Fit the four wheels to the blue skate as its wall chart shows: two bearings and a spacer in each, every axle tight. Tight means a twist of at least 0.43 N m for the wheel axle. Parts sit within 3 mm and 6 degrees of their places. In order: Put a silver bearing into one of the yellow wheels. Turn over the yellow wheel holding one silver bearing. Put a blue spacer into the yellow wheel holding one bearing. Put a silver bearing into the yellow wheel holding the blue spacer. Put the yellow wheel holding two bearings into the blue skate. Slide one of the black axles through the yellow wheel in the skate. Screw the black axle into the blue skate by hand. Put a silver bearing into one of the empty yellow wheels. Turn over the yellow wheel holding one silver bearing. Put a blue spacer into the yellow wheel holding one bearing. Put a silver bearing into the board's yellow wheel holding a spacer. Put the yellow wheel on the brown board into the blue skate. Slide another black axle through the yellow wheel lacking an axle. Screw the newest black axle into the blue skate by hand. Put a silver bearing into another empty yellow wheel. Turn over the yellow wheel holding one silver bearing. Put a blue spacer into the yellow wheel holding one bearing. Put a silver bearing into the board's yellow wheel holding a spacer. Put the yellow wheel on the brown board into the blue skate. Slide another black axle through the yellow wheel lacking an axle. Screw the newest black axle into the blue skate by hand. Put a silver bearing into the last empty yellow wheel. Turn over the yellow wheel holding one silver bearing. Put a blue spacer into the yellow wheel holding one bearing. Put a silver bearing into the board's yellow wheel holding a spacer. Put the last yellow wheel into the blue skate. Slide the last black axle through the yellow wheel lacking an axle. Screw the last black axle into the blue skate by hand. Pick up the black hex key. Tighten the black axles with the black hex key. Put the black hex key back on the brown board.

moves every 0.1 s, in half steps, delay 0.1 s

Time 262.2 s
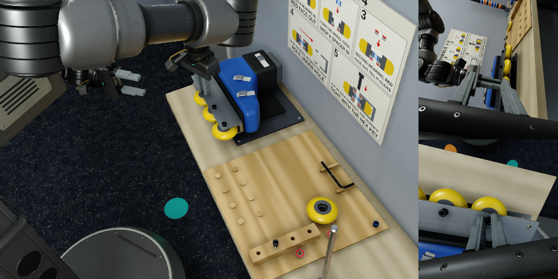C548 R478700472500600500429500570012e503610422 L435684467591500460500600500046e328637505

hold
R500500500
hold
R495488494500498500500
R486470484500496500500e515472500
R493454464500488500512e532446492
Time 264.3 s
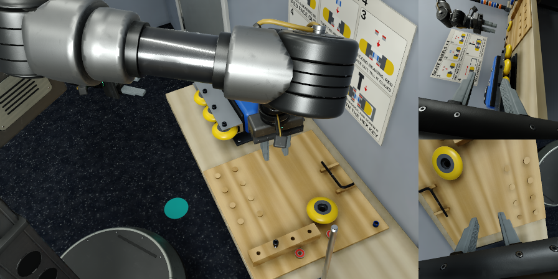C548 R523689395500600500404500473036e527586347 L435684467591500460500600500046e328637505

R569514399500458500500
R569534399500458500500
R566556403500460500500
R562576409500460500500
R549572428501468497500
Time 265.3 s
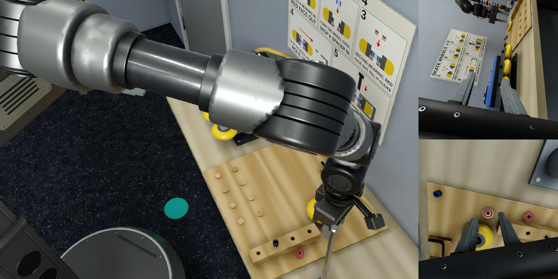C548 R548708358500600500431500428036e522588333 L435684467591500460500600500046e328636505

hold
R498510501
R498520501e506508517
R498530501
R501532502
R500526500
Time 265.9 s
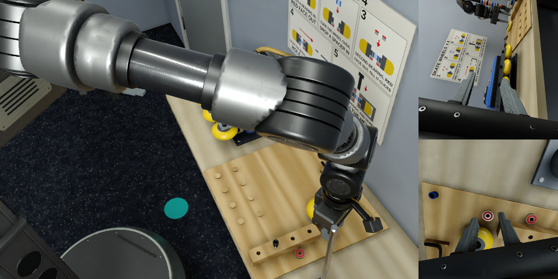C548 R548712359500600500431500428036e523590336 L435684467591500460500600500046e328637505

R500516500
hold
hold
R501500502500500500464
R501500502
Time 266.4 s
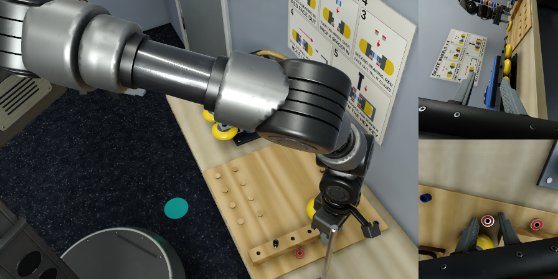C548 R548717359500600500431500428036e523593339 L435684467591500460500600500046e328637505

hold
hold
hold
hold
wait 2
R500482500
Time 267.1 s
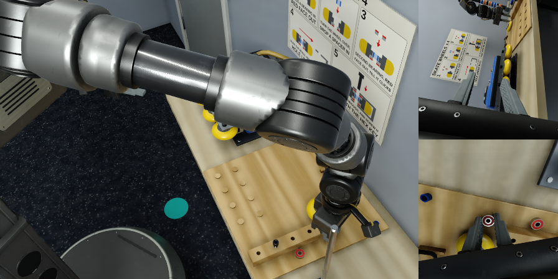C548 R548717359500600499431500428021e523593339 L435684467591500460500600500046e328637505

R500462500
R497450499500502500500
R496450502501506502500
R498466505501518502500
R499484513500536500500
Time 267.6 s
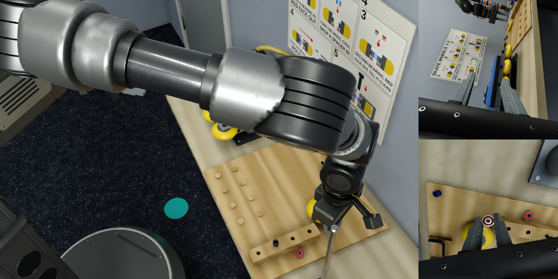C548 R548707359500600500429500429021e522587333 L435684467591500460500600500046e328637505

R498496521500560500500
R495500528500576500500
R493500529500584500500
R494498531500588500500
R496500530500588500500
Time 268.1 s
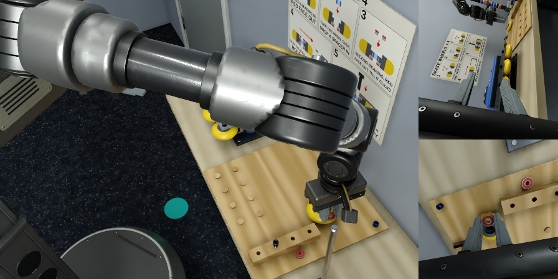C548 R547705365500600500402500480021e523587334 L435684467591500460500600500046e328637505

R496502530500588500500
R495506528500584500500e504508518
R495510524501578502500e504508520
R497512519500558500500
R498512510500536500500
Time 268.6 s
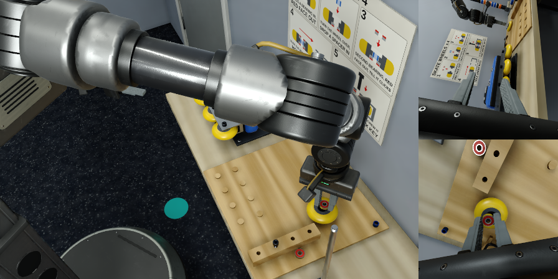C548 R546706372500600500417500556021e524590339 L435684467591500460500600500046e328636505

R498508505500516500500
hold
hold
R500498500500500500500
R500500500
R500504500
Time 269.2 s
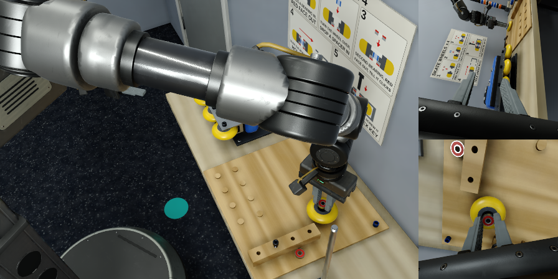C548 R546708374500600500428500569021e524591340 L435684467591500460500600500046e328636505

R500508500
R500510500
R500512500
R500510500
R499506498
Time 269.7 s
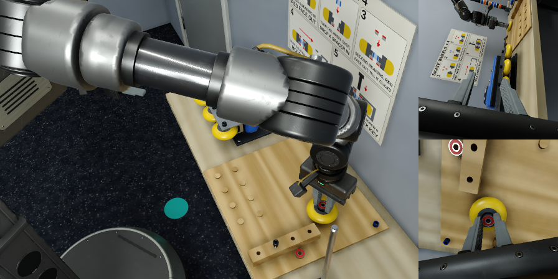C548 R546710374500600500428500569021e524593341 L435684467591500460500600500046e328636505

R499502498
R499502498500500500515
R500500500500500500507
hold
hold
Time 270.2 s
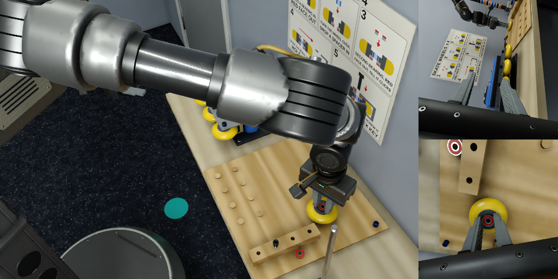C548 R546711374500600500428500569023e524593342 L435684467591500460500600500046e328636505

hold
R500494500
R500490500500500500485
hold
hold
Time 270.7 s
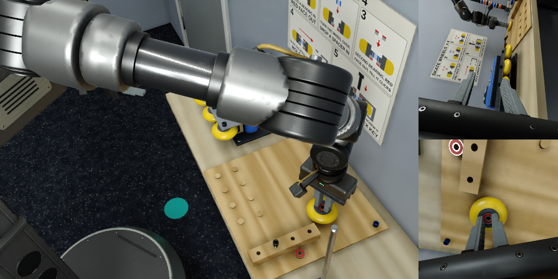C548 R546710374500600500428500569013e524593341 L435684467591500460500600500046e328636505

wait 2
R500502500
R500504500
R500508500
R500510500
R500508500
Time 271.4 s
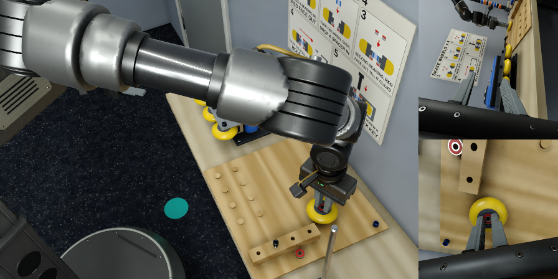C548 R546711374500600500428500569013e524593342 L435684467591500460500600500046e328636505

R500508500
hold
hold
R500498500500496500500
R500490500500490500540
R500484500500478500540
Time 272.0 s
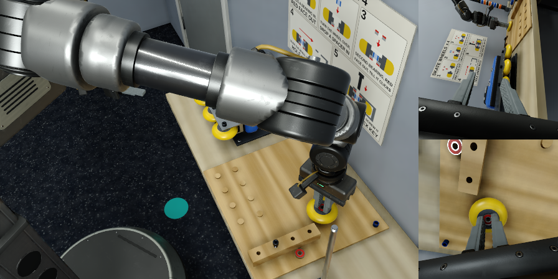C548 R546711374500600500427500568013e524593342 L434684467591500460500600500046e328636505

R498482501500468500540
R498488501500470500540
R500496500500478500540
R502500499500488500540
R502500499500496500529
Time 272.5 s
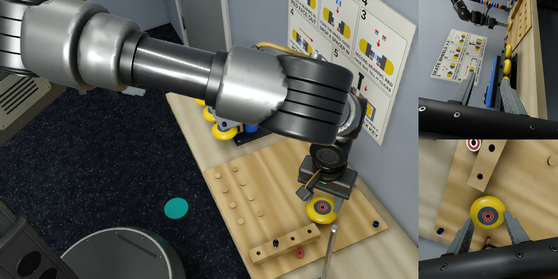C548 R546708374500600500413500550061e524591340 L434684467591500460500600500046e328636505

R500500500500500500500
hold
hold
hold
R498510501
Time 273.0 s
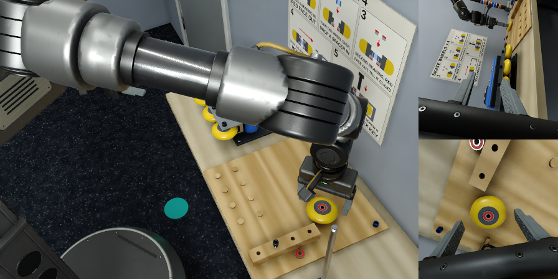C548 R546708374500600500412500548090e524591340 L435684467591500460500600500046e328636505

R497520499
R499528498
R500530500
R500524500
R498514501
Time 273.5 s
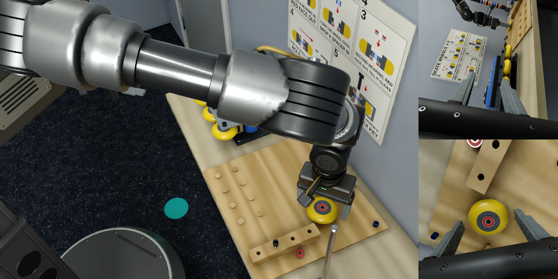C548 R546714374500600500412500548090e524595343 L435684467591500460500600500046e328636505

R500506500
hold
hold
R500500500500500500460
R500500500500500500460
